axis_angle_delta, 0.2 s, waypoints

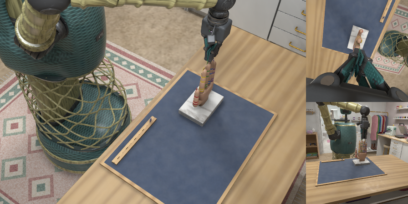R 705 -80 281, 0 1 -100, -99 17 0, 1. Camera 911 -982 1168, -26 56 -79, 90 43 1

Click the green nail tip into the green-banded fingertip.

position: 0.1 0.0 -0.8; rotation: 0.97 0.02 0.25 0.1; gripper: 0.0
